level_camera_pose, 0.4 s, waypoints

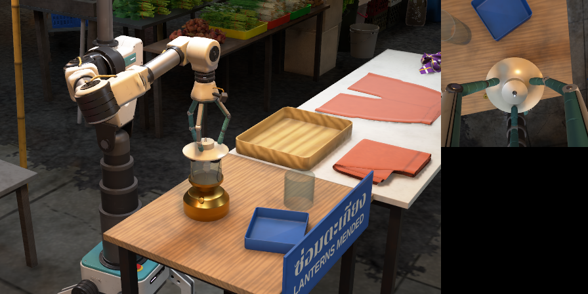R -48 848 1885, 0 100 0, -97 0 -24, 73, tips 0 -43 200, 37 21 200, -37 21 200. Base. Camera 1092, 0 42 91, 100 0 0
R488712721500600500403500476073t500500500i500500500m500500500 B500500500

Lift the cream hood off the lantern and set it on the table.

R488712721500600500403500476036t500514500i487493500m513493500
